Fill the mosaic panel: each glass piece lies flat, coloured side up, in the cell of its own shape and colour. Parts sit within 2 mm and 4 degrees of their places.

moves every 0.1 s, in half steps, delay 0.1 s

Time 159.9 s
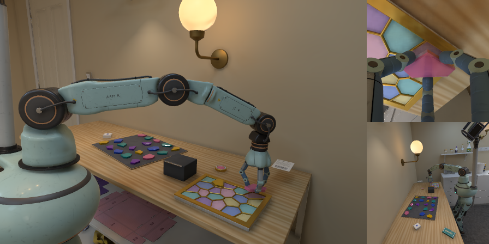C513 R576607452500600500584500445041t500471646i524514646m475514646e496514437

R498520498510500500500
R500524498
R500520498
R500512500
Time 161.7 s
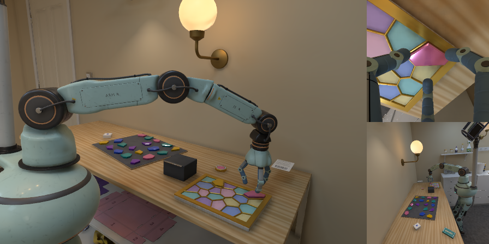C513 R575603452499600506584504446058t500463646i532518646m468518646e496512436

R435440554
R414472571498502502500
R405492578498504502500
R402498580
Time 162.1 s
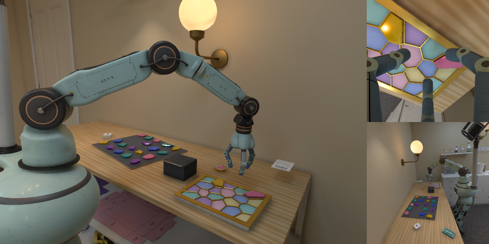C513 R560593465500600505583503444058t500463646i532519646m468518646e488490442

R402500580500502502500
R402500580500504502500
R402500580
R402500580498504502500
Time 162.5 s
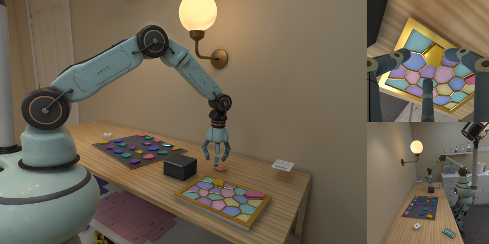C513 R536593485500600504581503442058t500463646i532519646m468518646e474475454

R402500582
R404500580500502500500
R404500580500502500500
R405500578500504502500
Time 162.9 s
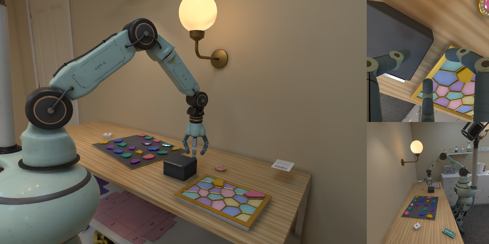C513 R517593500500600503580502440058t500463646i532519646m468518646e466470462

R405500578500504502500
R404498580
R404500580500502502500
R405500578500504502500
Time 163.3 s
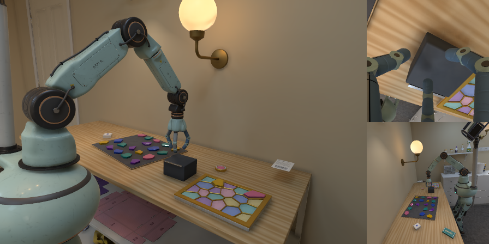C513 R496592518500600502579501439058t500463646i532519646m468518646e455468471

R402500580500504502500
R402500580
R404500580498502500500
R407500578498504500500
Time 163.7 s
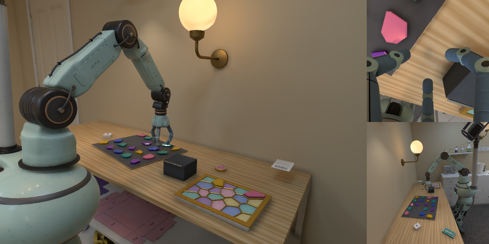C513 R471592538500600500577500437058t500463646i532519646m468518646e441469483

R405502578500504502500
R405506578
R409522575500502500500
R420538568
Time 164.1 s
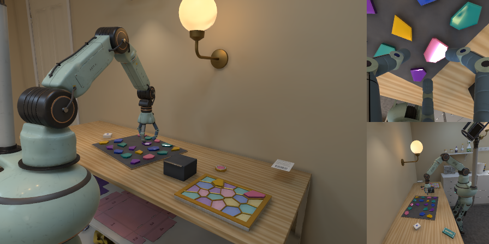C513 R453594552500600500576500435058t500463646i532519646m468518646e433472489

R446554544
R472562522
R491550509
R500532502
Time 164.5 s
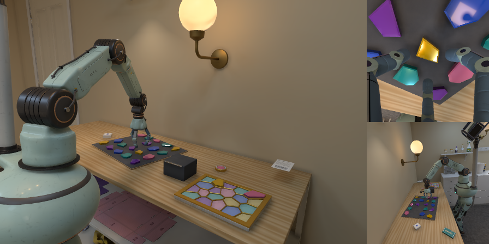C513 R443606561500600499576500435058t500463646i532519646m468518646e428484499

R502516498
hold
hold
hold
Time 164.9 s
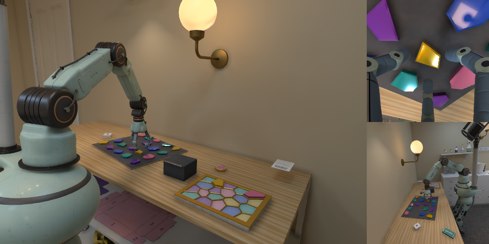C513 R443608561500600500576500435058t500463646i532519646m468518646e428485500

R500514500500500502500t500504500i496498500m504498500
R500528500
R500532500i496498500m504498500
R500526500502500500500t500504500i496498500m504498500
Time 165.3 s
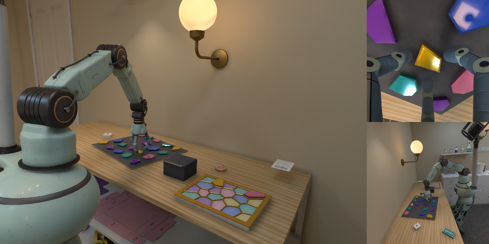C513 R443612561499600499576501435051t500467646i529517646m471517646e429487501

R500516498i496498500m504498500
Rt500504500i496498500m504498500
Rt500504500i496497500m504498500
Ri496497500m504498500
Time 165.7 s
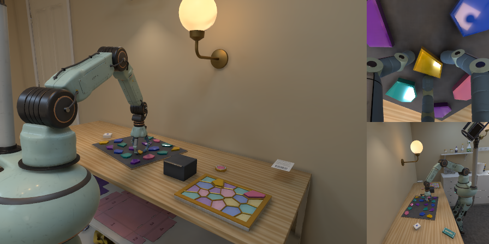C513 R443615560499600500576501435042t500471646i525515646m475515646e429489502

Rt500504500i496497500m504498500
Rt500504500i496498500m504498500
Ri496498500m504498500
Rt500501500i497499499m502498499
Rt500503498i493496497m506496497
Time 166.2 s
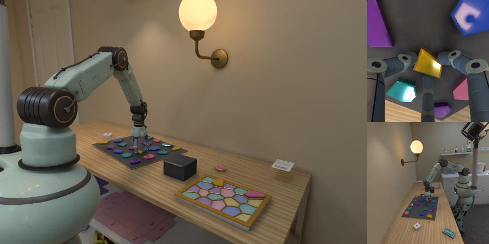C513 R443615560499600500576501435034t500474647i521512647m478513647e429489502

Rt500507497i489494495m510494495
Rt500508497m511494495
Rm511495496
R500496500
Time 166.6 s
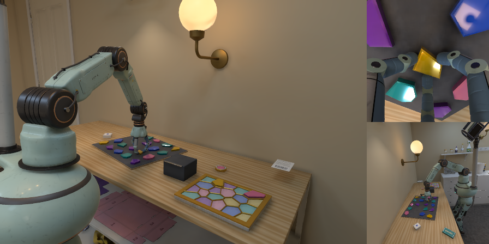C513 R443615560499600500576501435032t500475646i520512646m479511646e429489502

R500480500
R500458500
R503428496500498500500
R510406485500494500500
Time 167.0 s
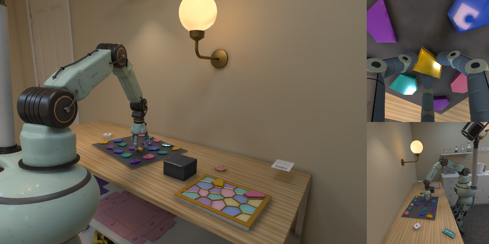C513 R443609560499600500576501435032t500475646i521512646m479512646e429486500

R533418457500486500500
R558444426498478500500
R573472410498472502500
R578490403498470502500
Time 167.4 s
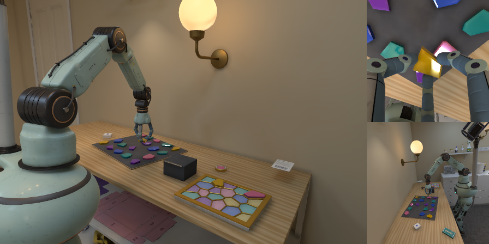C513 R454593546498600500585502448032t500475646i521512646m479512646e433469487

R579500401500468500500
R579500401500468500500
R579500401498468500500
R579500401498468500500
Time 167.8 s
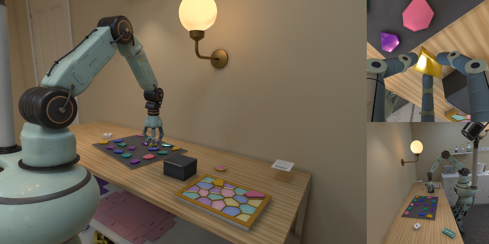C513 R469593527498600501594502467032t500475646i521512646m479512646e440465479

R578502403500468500500
R578500403500468498500
R576500403498466498500
R576500403498466500500
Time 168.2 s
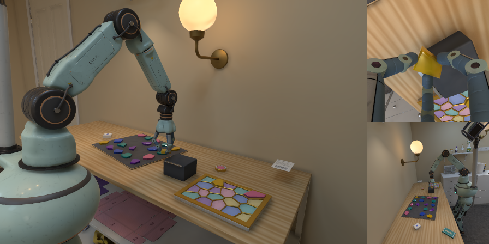C513 R489593503498600501600502494032t500475646i521512646m479512646e451461466

R579500401498468500500
R580500401500468500500
R579500401500466500500
R578500403498468498500
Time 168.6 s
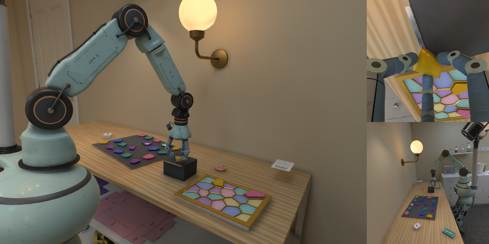C513 R506593481497600501598503519032t500475646i521512646m479512646e461461455

R578500403498468498500i490494496m511496496
R578502403498468500500
R580500401500466498500
R579500401500466498500
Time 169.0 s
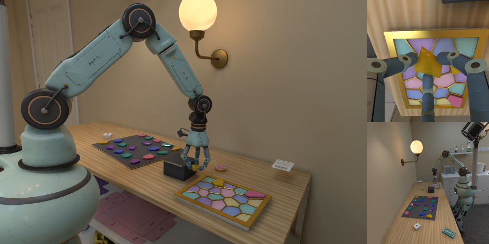C513 R521593462498600500592502539032t500475646i521511646m480512646e467463446

R579500401498468498500
R576502403498468500500
R578500403500470500500
R578504403500472498500
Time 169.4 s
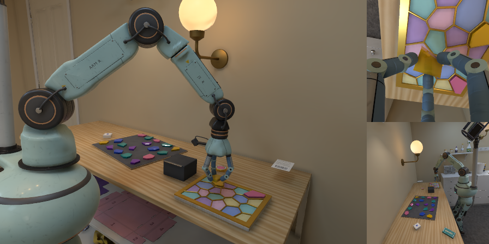C513 R541593437498600501578501563032t500475646i521511646m480512646e478471432

R573516408498480498500
R568528416498488498500
R550544437
R530556462
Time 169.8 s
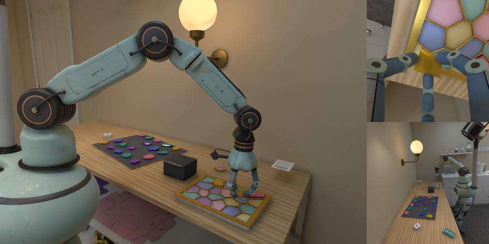C513 R555599419498600501571501571032t500475646i521511646m480512646e487483422

R514548486i489495495m510495496
R505530497
R500514500
hold
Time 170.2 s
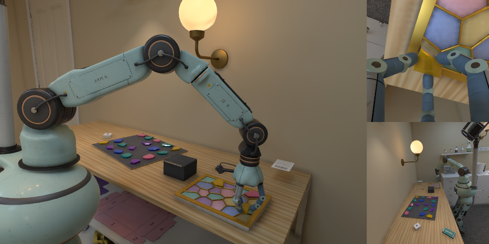C513 R557606417499600500571501571032t500475646i521511646m480512646e490489421

hold
R500500502
hold
hold
R500510500
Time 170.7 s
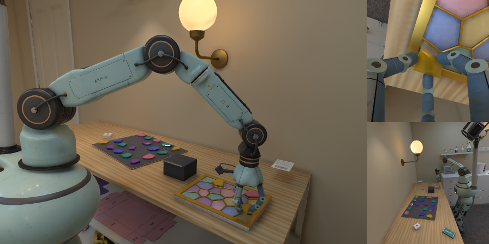C513 R557607418499600500571501571032t500475646i521511646m480512646e490489421

R500520500
R502522500500502502500
R502518500
R500512500
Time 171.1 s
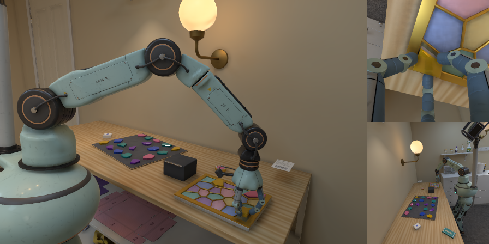C513 R557610417498600500571501570032t500475646i521511646m480512646e491492421

hold
hold
R498502500498500498500t500505498i492496496m508497497
Rt500502499i497499499m503499499
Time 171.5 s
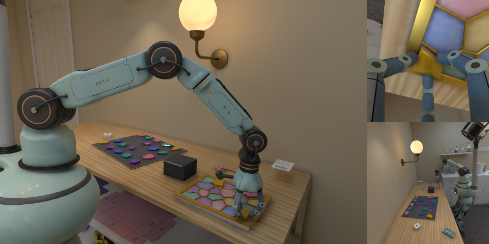C513 R557612417498600500571501570032t500475646i521511646m480512646e492493421

R500502500t500499500i501501500m499501500
Rt500497500i503501500m497501500
R500494500t500495500i504502500m496502500
R500484500t500487500i512507500m488507500
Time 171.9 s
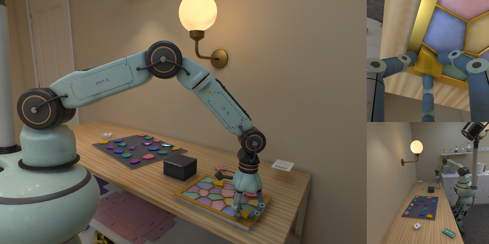C513 R557612417499600499571501570037t500473646i523513646m478513646e491492421

R500466500t500490500i510506500m490506500
R495448503t500493501
R481428517500502500500
R464420535500506500500
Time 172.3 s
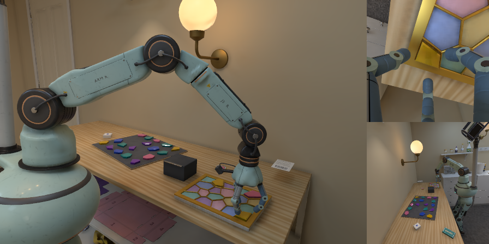C513 R557605418499600499572501570058t500463646i532518646m468519646e489487421

R440442559500510500500i500501500
R421474579500512502500
R411492587500514502500
R411498587500514502500
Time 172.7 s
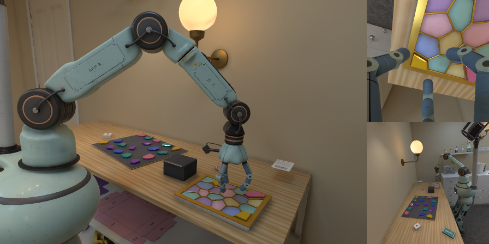C513 R544593430500600499576501565060t500462647i533519646m467519646e479472428

R409500587502514502500
R412500585502514500500
R411500589502514500500
R411500589502514502500
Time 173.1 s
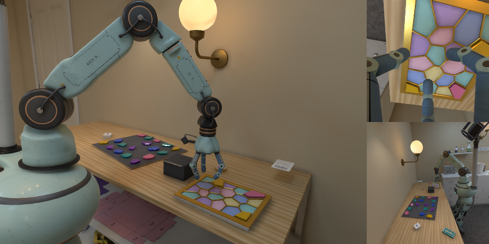C513 R525592449500600499583501556060t500462647i533519646m467519646e469463439

R413500587500514502500
R411500587500514502500
R414500585502514500500
R413500587502514500500
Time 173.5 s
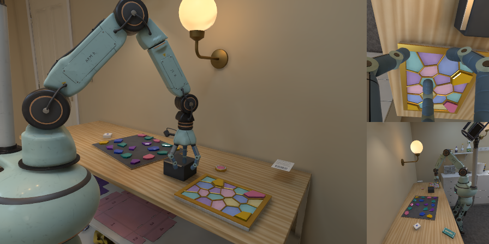C513 R502592471499600499589501546060t500462647i533519646m467519646e457457451

R411500587502514502500
R413500587502514502500
R411500587502514500500
R411500587502514500500
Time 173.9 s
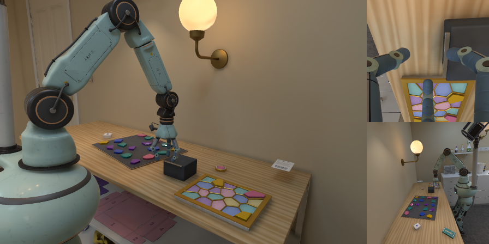C513 R483592490499600499593501535060t500462647i533519646m467519646e447455461

R411500587502514502500
R413500589502514502500
R413502587502514502500
R413506589502514502500
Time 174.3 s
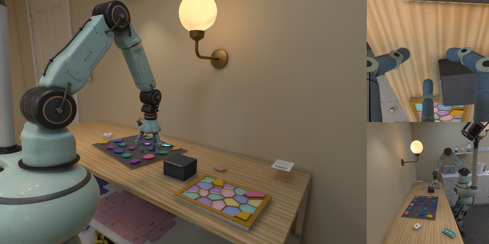C513 R466592506499600499596501527060t500462647i533519646m467519646e439456468

R418522582502510500500
R428540574502506500500
R451556551
R478562525
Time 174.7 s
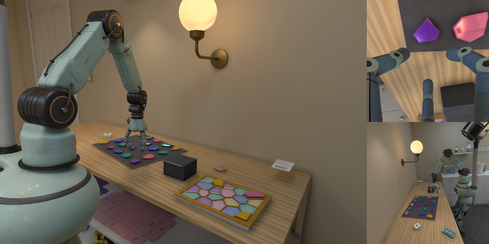C513 R446598526499600500598501519060t500462647i533519646m467519646e430464483

R493550509
R500532502
R500516500
hold
